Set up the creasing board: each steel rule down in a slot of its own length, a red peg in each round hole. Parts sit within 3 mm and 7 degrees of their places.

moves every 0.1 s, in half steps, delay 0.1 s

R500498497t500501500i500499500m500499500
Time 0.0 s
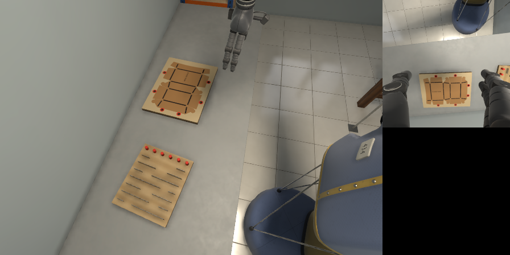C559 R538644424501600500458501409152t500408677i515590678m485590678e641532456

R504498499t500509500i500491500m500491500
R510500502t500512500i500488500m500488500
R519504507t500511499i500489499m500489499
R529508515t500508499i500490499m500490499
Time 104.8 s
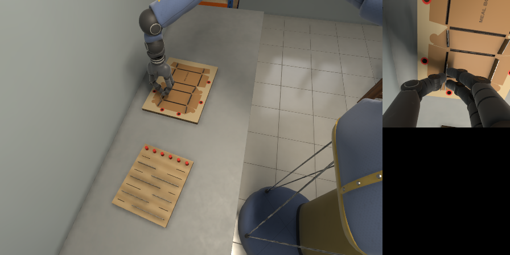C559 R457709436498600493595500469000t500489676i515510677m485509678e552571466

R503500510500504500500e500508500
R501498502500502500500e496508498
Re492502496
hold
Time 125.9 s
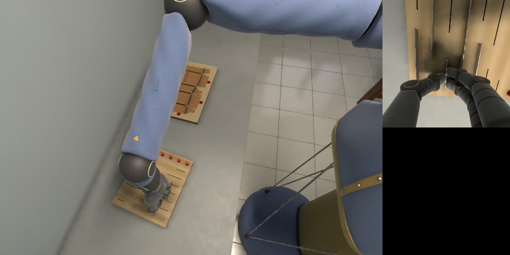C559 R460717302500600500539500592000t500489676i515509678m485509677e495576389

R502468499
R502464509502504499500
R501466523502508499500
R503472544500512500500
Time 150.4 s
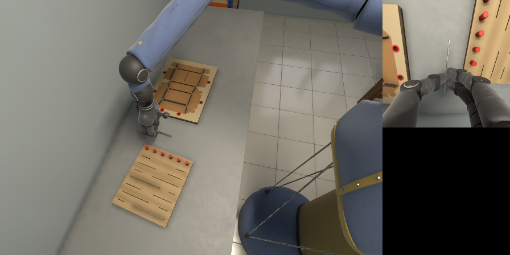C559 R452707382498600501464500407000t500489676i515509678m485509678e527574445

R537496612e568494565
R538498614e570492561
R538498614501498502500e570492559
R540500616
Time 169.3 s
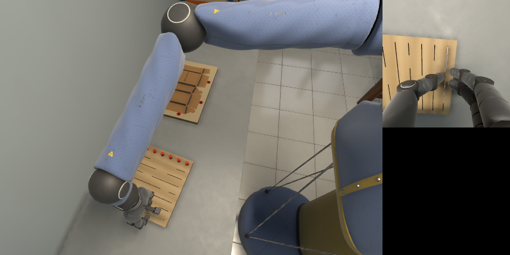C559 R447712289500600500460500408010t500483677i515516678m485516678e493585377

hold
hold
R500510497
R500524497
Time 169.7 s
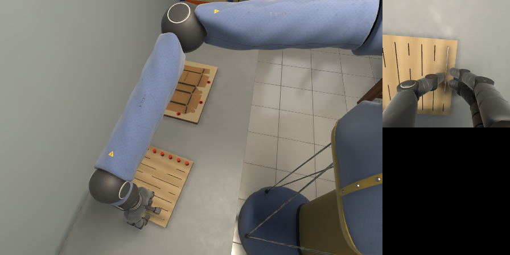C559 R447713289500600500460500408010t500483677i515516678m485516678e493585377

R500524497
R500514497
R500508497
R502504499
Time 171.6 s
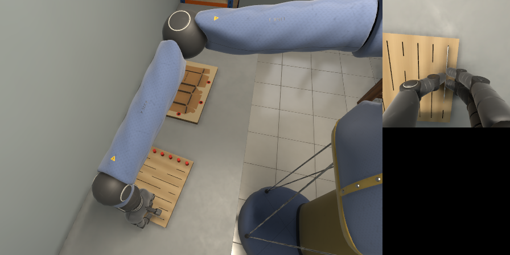C559 R446718290500600500460500408000t500488676i515509678m485508678e493589376

R503492497i500493497m500493497
R503486497
R500476497
R500468500
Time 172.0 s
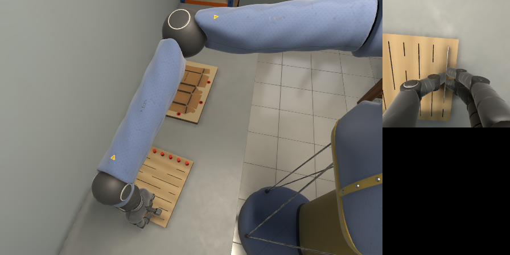C559 R447715289500600500460500408000t500489676i515509678m485508678e493587377

R503464510
R508466525
R513472547e508478543
R517478567e513478559
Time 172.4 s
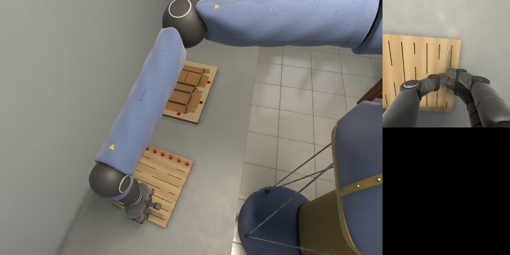C559 R448708295500600500460500408000t500489676i515509678m485508678e494582384

R522484594e525486586
R527492616502498499500e534490599
R531496623e541490604
R531496623e549492608
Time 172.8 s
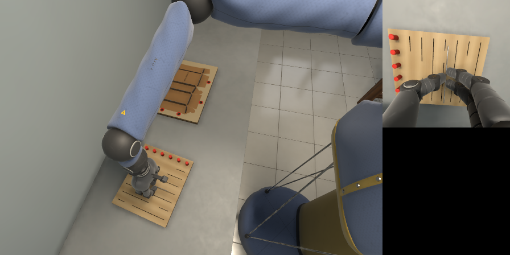C559 R454706320500600500461500408000t500489676i515509678m485508678e501578406

R528496623500498500500e552492602
R528496623e556490597
R529500622e560490596
R529500625e564490592
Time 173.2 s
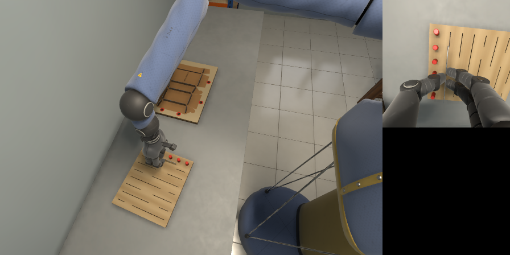C559 R460706348499600500462500407000t500489676i515509678m485508678e514576429

R528496623501498502500e570492590
R528494623e571488584
R532502622e573494577
R528496623e575492573
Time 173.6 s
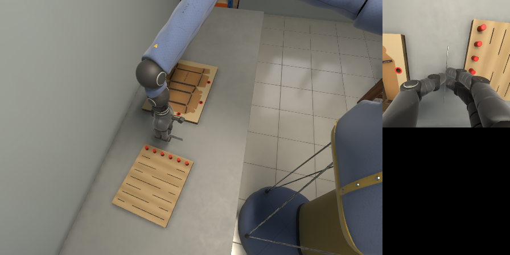C559 R467707376498600500463500407000t500489676i515509678m485508678e531573449

R528494623e575492567
R531500623502498499500e577498563
R528494623e579494559
R529496622501498502500e578494555
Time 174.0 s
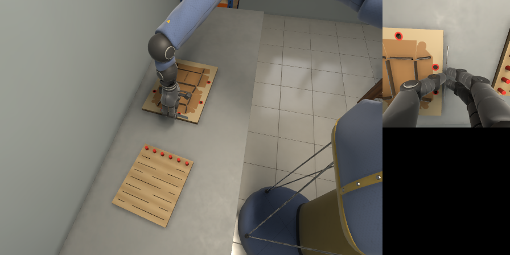C559 R473706404499600500464500407000t500489676i515509678m485508678e549571464

R528496623e577494551
R529496625e574494545
R528498623e569498539
R528496623503498500500e567498536
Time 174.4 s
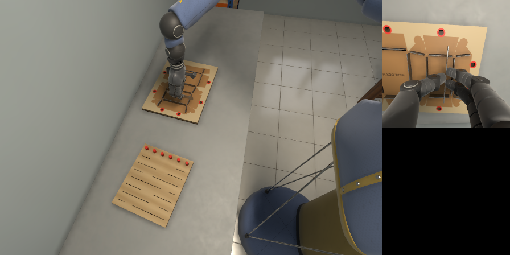C559 R479706433498600500465499406000t500489676i515509678m485508678e566569474

R531498623e565504531
R528500623501498502500e561502529
R526502614e549502521
R524504603e537506516
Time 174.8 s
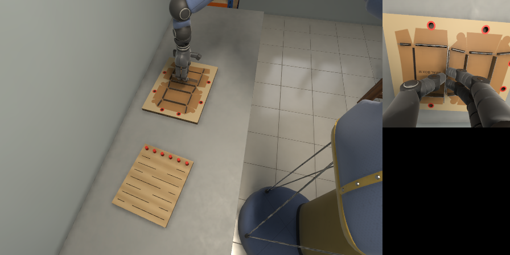C559 R485707461497600500466499406000t500489676i515509678m485508678e581569480

R520508580e523506509
R516506562e515506506
R509502542e510508505
R507500523501500502500e504506502
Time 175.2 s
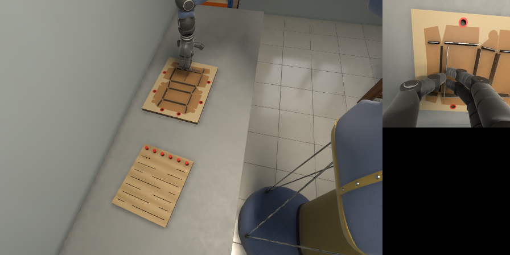C559 R489709476497600500466500406000t500489676i515509678m485508678e586569482

R505500509e500506500
Re496504498
hold
hold
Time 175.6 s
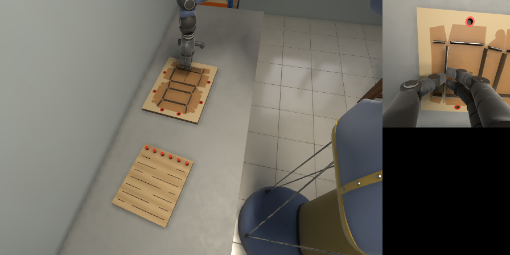C559 R490710477497600501466500406000t500489676i515509678m485508678e586570482

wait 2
R502494499
R499492498
R500494497
hold
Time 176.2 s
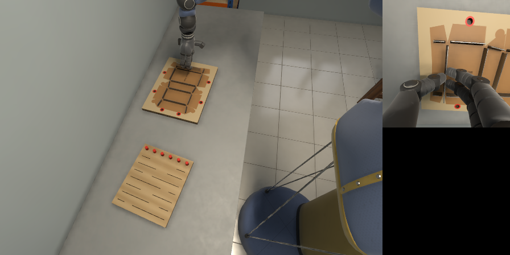C559 R489709477497600501466500406000t500489676i515509678m485508678e586569482

hold
hold
R502506499
R502514499
R500514497
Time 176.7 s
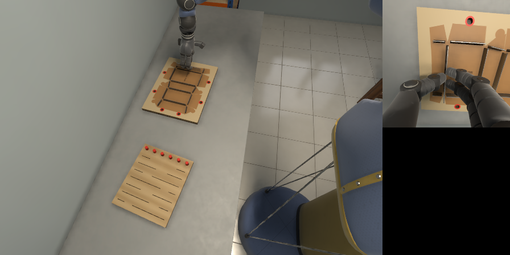C559 R489711477497600501466500406000t500489676i515509678m485508678e586571482

R500510497
R502506499
R503502497
R505500496501498502500
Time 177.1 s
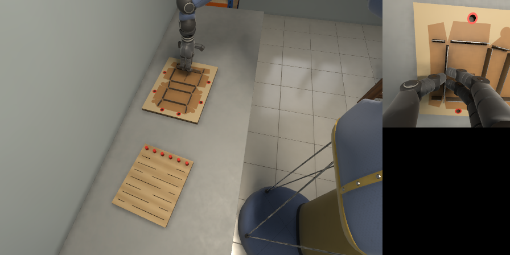C559 R489714477497600501466500406000t500489676i515509678m485508678e585572482

R505498496
R503498497499500498500
R500502497499500496500
R499506498499500496500
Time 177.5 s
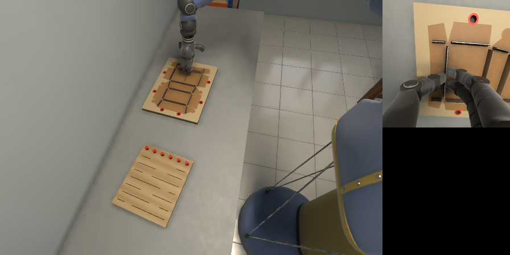C559 R490715477498600501467500406000t500489676i515509678m485508678e584572481

R497506497499500496500
R499500498
hold
hold
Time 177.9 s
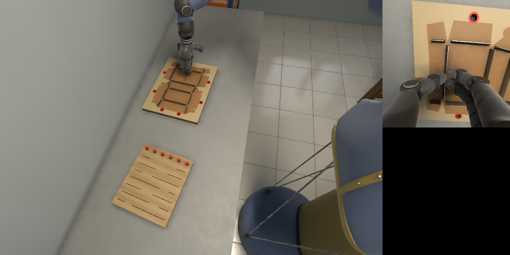C559 R489716477500600500467500406000t500489676i515509678m485508678e582573481

hold
Rt500506498i500495498m500494498
Rt500502499i500498499m500498499
R502494499t500499500i500501500m500501500
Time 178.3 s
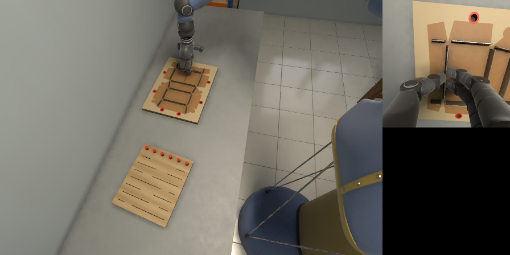C559 R489716477500600500467500406000t500488676i515509678m485509678e582573481

R502492499t500498500i500502500m500502500
R502486499t500497500i500503500m500503500
R502482496t500496500i500504500m500504500
R502474496t500493500i500509500m500510500e497490500
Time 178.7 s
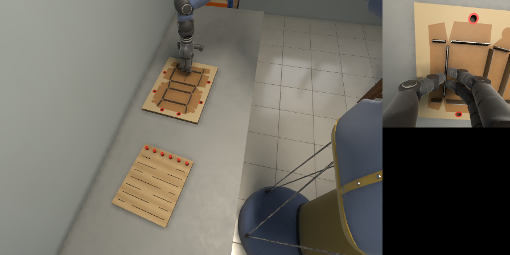C559 R489714477500600500467500406004t500485676i515512678m485512678e583572481

R502468496t500494500i500508500
R497466487i500506500
R492466475t500498500
R484470456
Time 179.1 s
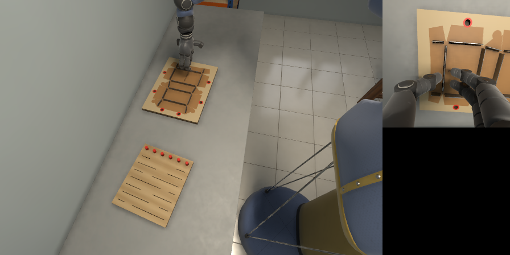C559 R488707475500600500467500406018t500479676i515520678m485520678e583569481

R476476437t500499500
R465484412497500500500e452498480
R457490393e438500476
R453492382498500501500e434504472
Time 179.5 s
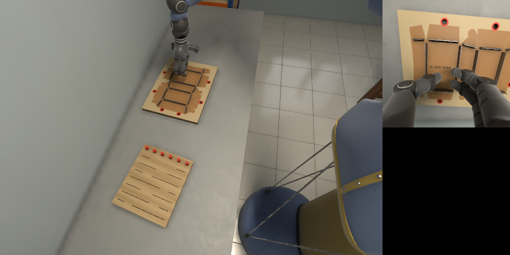C559 R480704456500600499467499406019t500478676i515520678m485520678e574567478

R455496384e433510470
R455496384497500500500e428508467
R456498386497500500500e427510462
R453496385e427512460
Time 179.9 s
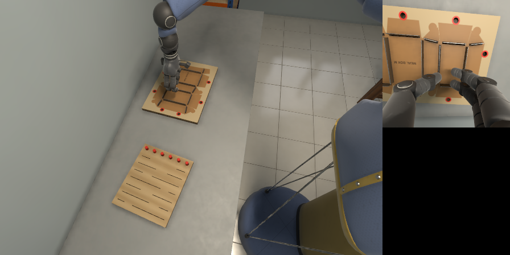C559 R469704431499600498467498406020t500478676i515520678m485520678e558568470

R453496385497500503500e428512458
R453494385e429510453
R453494385e426512447
R455500384497500500500e427520441
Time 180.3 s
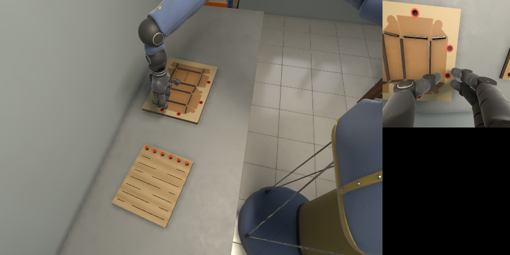C559 R458704406499600497467497406020t500478676i515520678m485520678e542570458

R455498384496500501500e430518441
R453498385e430516436
R457508387e431524430
R455508391497500503500e438522432
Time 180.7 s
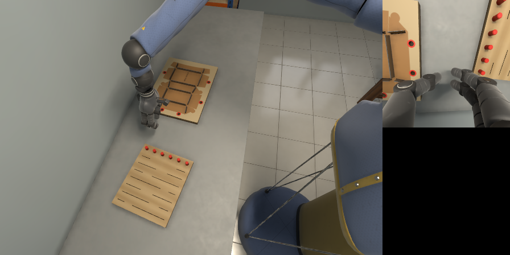C559 R447705380499600495467495406020t500478676i515520678m485520678e526573444

R462516402e445522434
R470516424
R477516441
R486516459498500501500
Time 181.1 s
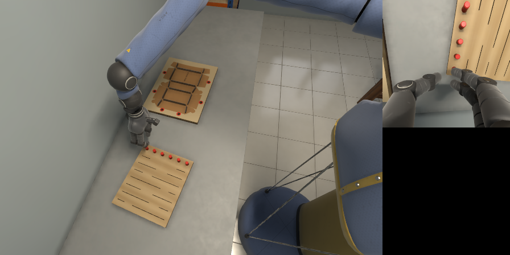C559 R440709363498600494466494406020t500478676i515520678m485520678e516577431

R491510474
R495502488
R500498494
hold
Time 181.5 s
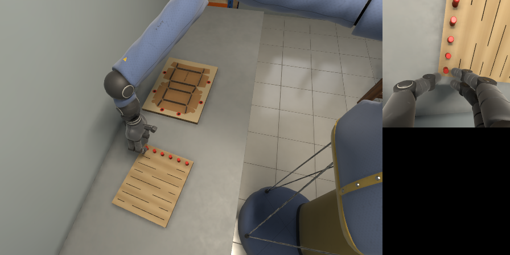C559 R438711359498600493467493406020t500478676i515520678m485520678e514579429

hold
R502510499
R500522500
R502522499
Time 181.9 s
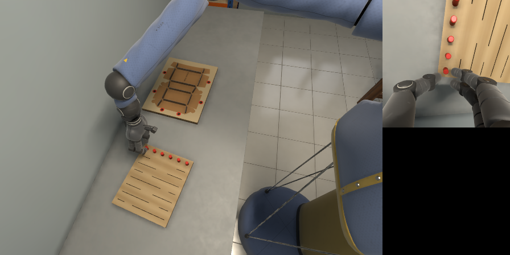C559 R438714360498600493467493406020t500478676i515520678m485520678e514581428

R502516499
R500508497
R502504496
hold
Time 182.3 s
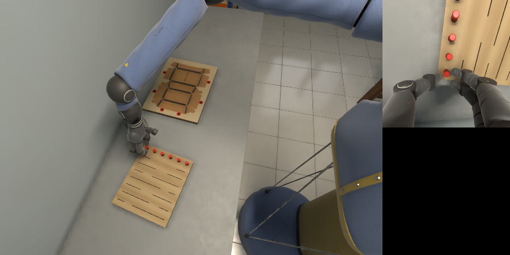C559 R438717360498600493467493406020t500478676i515520678m485520678e514583428

R502498499
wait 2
Rt500504500i500496500m500496500
Rt500505500m500495500
Ri500495500m500495500
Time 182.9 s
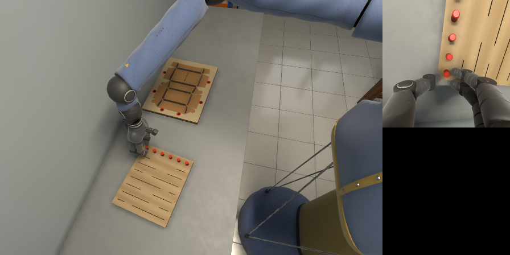C559 R438717360498600493467493406016t500480676i515518678m485519678e514583428

Rt500505500i500495500m500495500
Rt500505500i500495500m500495500
Ri500495500m500495500
Rt500499500i500500499m500495500
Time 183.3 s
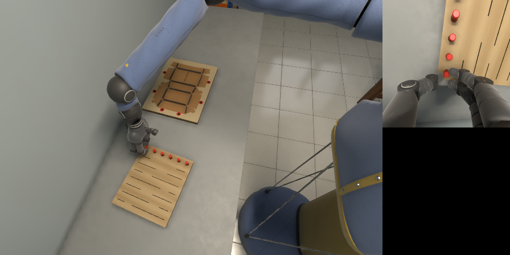C559 R438717360498600493467493406006t500485677i515515679m485513678e514583428

Rm500495500
Rt500506498i500495498m500497499
Rt500512496i500491498m500495497
Rt500516494i500488496m500493496
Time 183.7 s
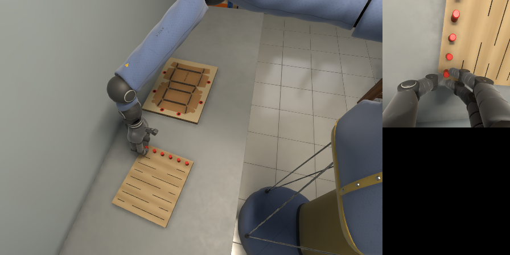C559 R438717360498600493467493406003t500486676i515515678m485507678e514583428

Rt500513495i500487495
Ri500484494m500496498
hold
hold
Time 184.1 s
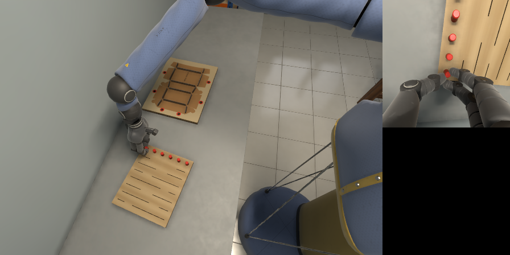C559 R438717360498600493467493406000t500489676i515515679m485503675e514583428

R502490499
R502482499
R502474499
R502470499e498482501
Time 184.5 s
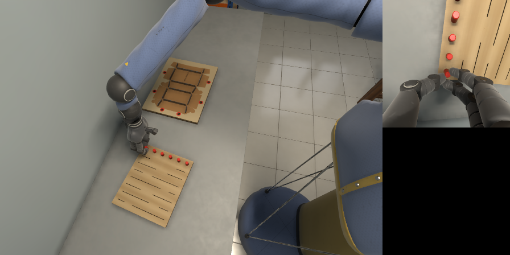C559 R438715360498600493467493406000t500489676i515515679m485503675e514581429

R504468507500498500500
R507466520
R509468542
R516478562499500498500
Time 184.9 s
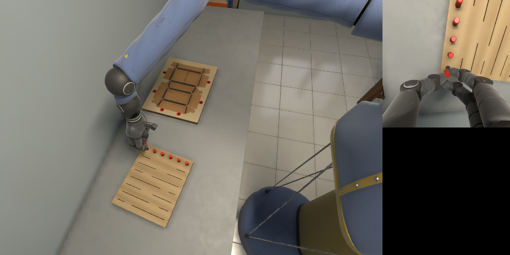C559 R439708363497600493467493406000t500489676i515515679m485503675e517576433

R520486585e540492550
R522490607497500497500e548492557
R524494616e555494559
R526500614499500498500e554496554
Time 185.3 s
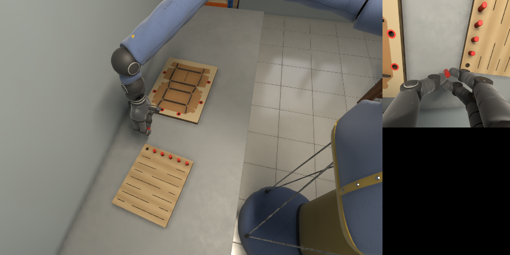C559 R443706384499600492467492406000t500489676i515515679m485503675e528574446

R522504607499500498500e546500545
R519506594499500498500e541506536
R516506575e530506527
R512506558500502500500e520504517
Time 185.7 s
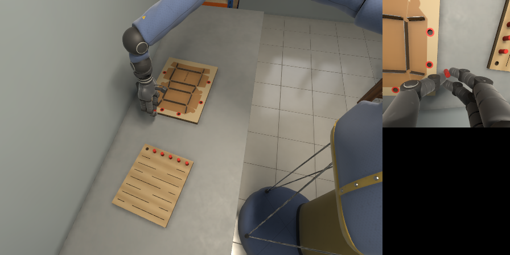C559 R448707407500599490467490406000t500489676i515515679m485503675e538573455

R511506538
R507502523500500500500
R505502509
hold
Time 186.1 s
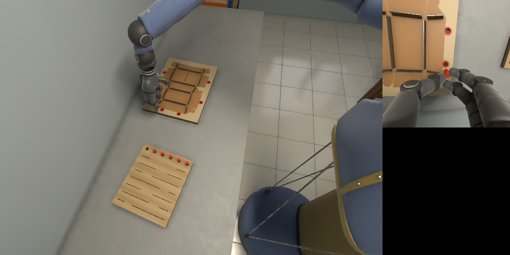C559 R450709416500599489467490406000t500489676i515515679m485503675e541574458

hold
R509502492499500498500
R518508490496500498500
R518514490
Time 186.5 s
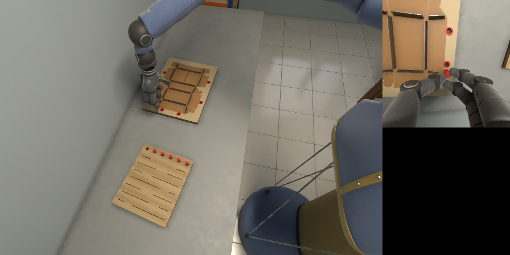C559 R451710415501599488467489406000t500489676i515515679m485503675e542575458

R512514493t500510495i500483493
R506512495
R502510496
R502506496
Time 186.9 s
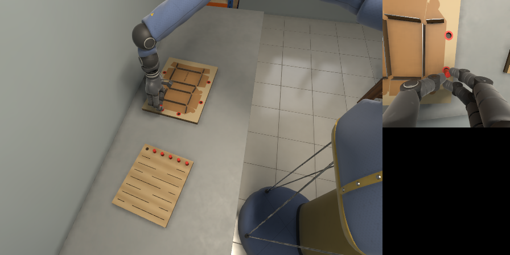C559 R453713414501599488467488406000t500489676i515515679m485503675e542577458

R502504496
R502506499
R502510499
hold
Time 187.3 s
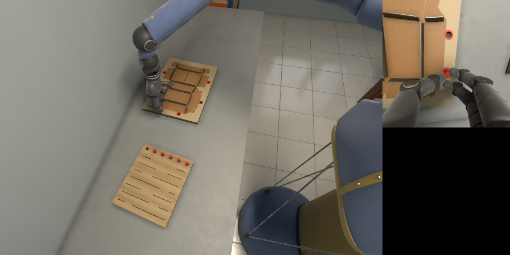C559 R453715414501599488467488406000t500488676i515515679m485503675e542578458

hold
hold
hold
Rt500505498i500491497m500499500
Rt500499500i500499500m500499500
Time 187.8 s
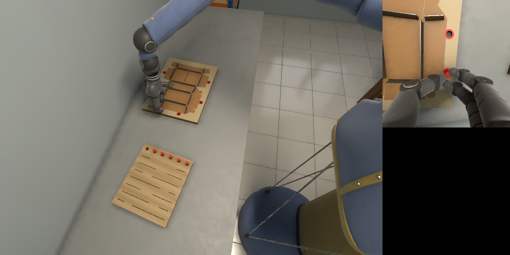C559 R453716414501599488467488406000t500488676i515515679m485503675e542578458

R500494497t500499500i500501500m500502500
R500492497t500498500i500503500m500503500
R502488499t500497499i500504499m500505500
R503482497t500493500i500507499m500512501
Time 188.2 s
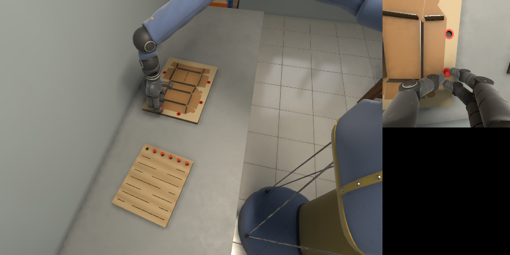C559 R453715414501599488467488406003t500486676i515518679m485504675e542578458

R503474497t500493500i500504499m500513502
R502470496t500495501i500501500m500511503e497486500
R501466486m500507502e495482497
R501466473
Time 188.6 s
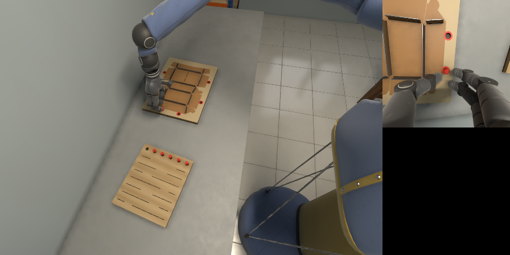C559 R453710413500599488467488406018t500479676i515522678m485517677e542574459

R495468454501500502500i500499500
R497478432503500500500
R494484406504500502500
R491492384504500502500e449504454
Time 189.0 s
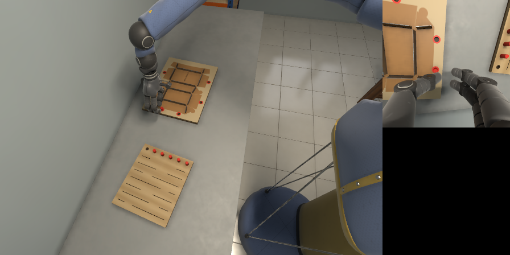C559 R452705401500599489467489406020t500478677i515521678m485520678e537573455

R492500379e441504445
R491504377503500500500
R491510384504500502500
R496516396
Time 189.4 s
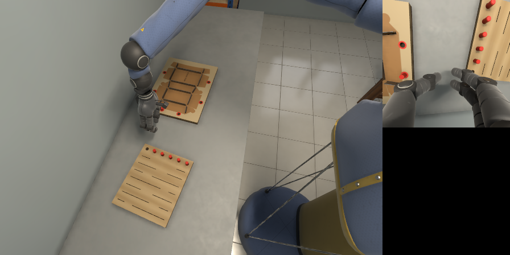C559 R449705375499600492467492406020t500478677i515521678m485520678e524575442

R494516416501498502500
R497518434501500502500e467516457
R498516454501500502500
R498510473
